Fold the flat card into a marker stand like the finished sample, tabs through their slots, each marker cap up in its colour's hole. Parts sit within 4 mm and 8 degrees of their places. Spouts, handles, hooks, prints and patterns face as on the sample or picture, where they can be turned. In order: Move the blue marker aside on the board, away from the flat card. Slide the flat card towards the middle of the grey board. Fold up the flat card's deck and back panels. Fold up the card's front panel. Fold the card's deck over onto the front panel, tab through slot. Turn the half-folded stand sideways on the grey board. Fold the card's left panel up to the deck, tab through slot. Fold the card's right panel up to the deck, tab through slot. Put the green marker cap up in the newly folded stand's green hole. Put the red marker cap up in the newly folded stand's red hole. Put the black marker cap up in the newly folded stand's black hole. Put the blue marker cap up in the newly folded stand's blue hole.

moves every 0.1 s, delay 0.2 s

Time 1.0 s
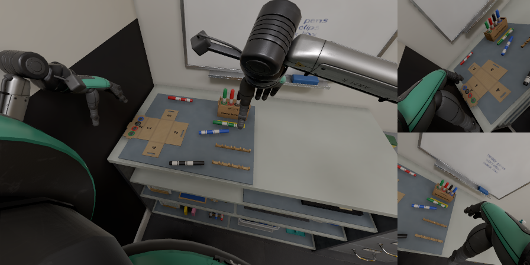C549 R530571329500600500544500590096t515488623i521606624m504606625r487607622l472604602e594536266 L430589349499600500457500410096t515512623i521394624m504394625r487393622l472396602e403588261 E526547

hold
R500502500 L500502500
R500508500e502498500 L500508500e501509501
R500517500e503501501 L500516500e502518502
R501524500e504508502 L500523500e503525502
R501526501e503512503 L500526501e504526500
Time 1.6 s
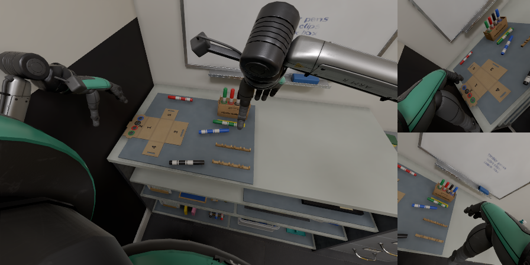C550 R530571328500600500544500590096t515488623i521606624m504606625r487607622l472604602e594533266 L430590349499600500457499410096t515512623i521394624m504394625r487393622l472396602e403588260 E526547

R501527501e503515503 L500528500e504525499
R500524500e502517504 L500524500e503524500
R500521500e502517504 L500522500e502523501
R500521500499500500500e502517505 L500521500499500500500e502523502
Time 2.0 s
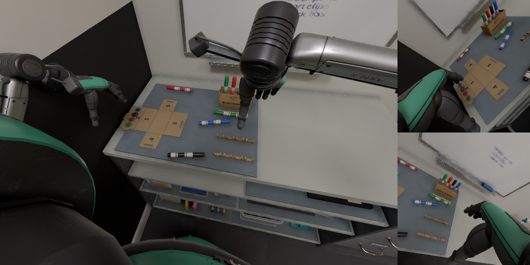C551 R529572326500600500544501590096t515488623i521606624m504606625r487607622l472604602e594528264 L428591346499600499457499410096t515512623i521394624m504394625r487393622l472396602e403587257 E526547

R500521500e502517505 L500521499e502522502
R500519500e503516505 L500519500500500500500e502522501
R500519499e503515505 L500519500e503523501
R500516499501500500500e503513505 L500516500e502522503
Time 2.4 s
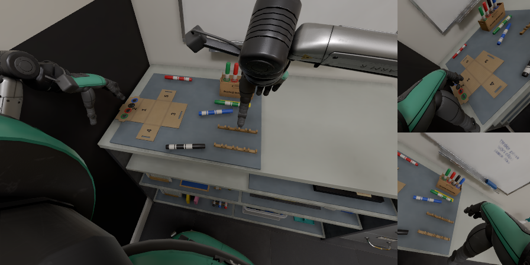C553 R527571323499600499544501590096t515488623i521606624m504606625r487607622l472604602e593526263 L426590343499600499457499410096t515512623i521394624m504394625r487393622l472396602e403587254 E526547

R499509499e502509504 L500510499e501519504
Re501502502
hold
L500499500501500500500
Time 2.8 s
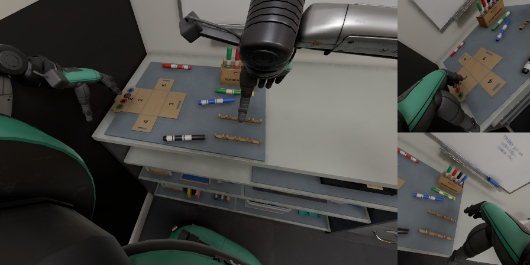C555 R525567319499600500544501590096t515488623i521606624m504606625r487607622l472604602e593521262 L425586339499600499457499410096t515512623i521394624m504394625r487393622l472396602e402586252 E526547

R500501499
hold
Le503502501
L500500500e513510507
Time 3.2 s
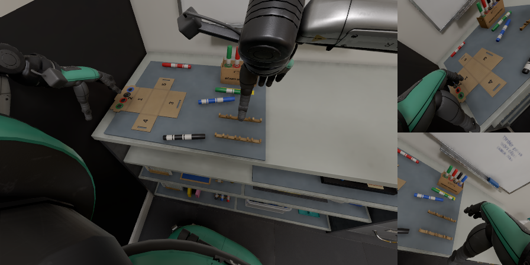C554 R525567320500600500544500590096t515488623i521606624m504606625r487607622l472604602e593521262 L425586340499600500457500410096t515512623i521394624m504394625r487393622l472396602e402587253 E526547

Le524518513
Le530520517
L501500500e532518518
L501500500e533515518
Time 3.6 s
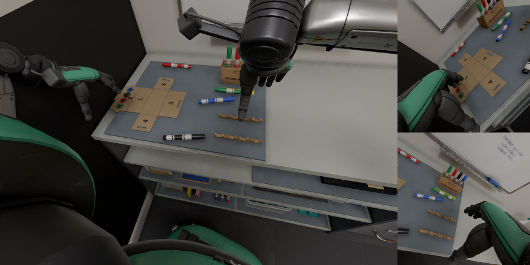C555 R525567320500600500544500590096t515488623i521606624m504606625r487607622l472604602e593521262 L425586340500600500457500410096t515512623i521394624m504394625r487393622l472396602e407591255 E526547

Le527511516
L501500500
hold
hold
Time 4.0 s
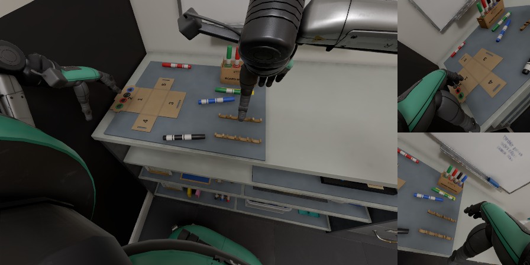C555 R525567319500600500544501590096t515488623i521606624m504606625r487607622l472604602e593521262 L425586340500600500457500410096t515512623i521394624m504394625r487393622l472396602e421598262 E526547

hold
hold
R499501499500500501500
R496503498499500504500
R491505497498501508500e502503499
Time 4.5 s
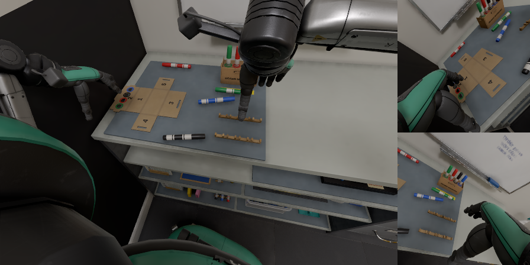C555 R525567319499600500544501590096t515488623i521606624m504606625r487607622l472604602e593521262 L425586340499600500457500410096t515512623i521394624m504394625r487393622l472396602e421598262 E526547

R485507496496502513500e502504499
R479509493495503518500e504506498
R474509491493504523500e506510497 L500500500
R469508489491506528500e507512496
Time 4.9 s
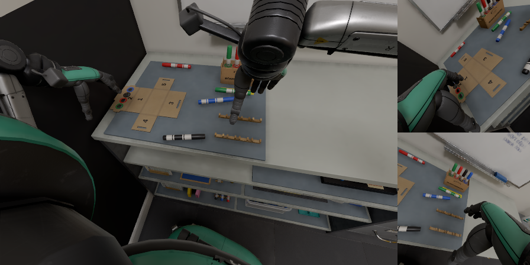C555 R518570317482598495545513589096t515488623i521606624m504606625r487607622l472604602e594523262 L425586340499600500457500410096t515512623i521394624m504394625r487393622l472396602e421598262 E526547

R465503488489508532500e506514496 L500499500
R461498486486510536500e507516495
R460491486483513540500e509517493
R461483488480516543500e510519492
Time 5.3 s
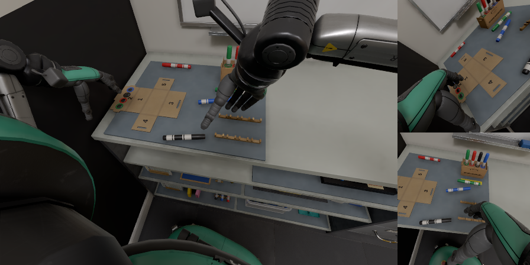C554 R502571312440579485541546579096t515488623i521606624m504606625r487607622l472604602e597529260 L425586340499600500457500410096t515512623i521394624m504394625r487393622l472396602e421598262 E526547

R464473491476519546500e511520490
R470464497472522548500e510522489
R479456505469524550500e510522488
R491453514465525552500e510523486
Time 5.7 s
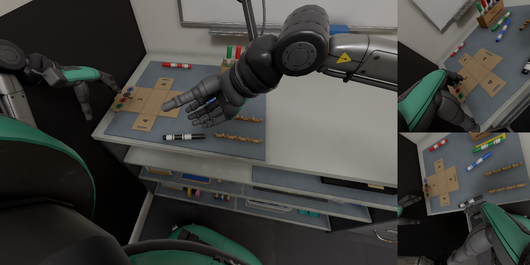C555 R485558309403521491514587548096t515488623i521606624m504606625r487607622l472604602e600536256 L425586340499600500457500410096t515512623i521394624m504394625r487393622l472396602e421597262 E526547

R506453524461526553500e510524485
R521455533459527554500e509523484
R535462539457527555500
R548467541455526556500
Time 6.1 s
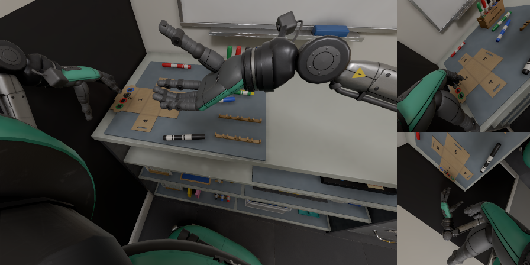C555 R485539317412461527462592508096t515488623i521606624m504606625r487607622l472604602e603543252 L425586340499600500457500410096t515512623i521394624m504394625r487393622l472396602e421597262 E526547

R557474538454524558500
R562482533455521561500e506517483
R566494528458520562500e505519483
R568506523461519562500e504518482
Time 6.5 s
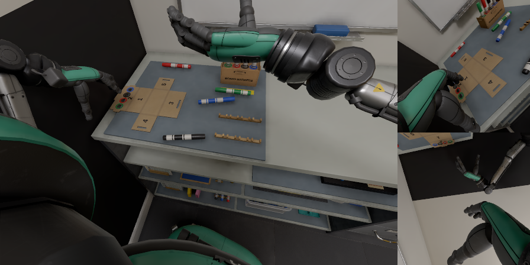C555 R512525338482455587402520490096t515488623i521606624m504606625r487607622l472604602e608552244 L425586340499600500457500410096t515512623i521394624m504394625r487393622l472396602e421597262 E526547

R567517517465518561500e504515483
R564525510469519559500e504513483
R559533503472520556500e504512484
R553537497475521552500e503510485
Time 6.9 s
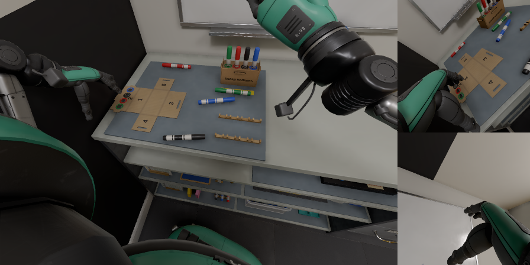C554 R541533346524511596424441526096t515488623i521606624m504606625r487607622l472604602e610558237 L425586340499600500457500410096t515512623i521394624m504394625r487393622l472396602e421598262 E526547

R547539491479521548500e503509486
R541538486482521543500e503508487
R535536483484521538500e502506488
R529533482486521533500e501505490
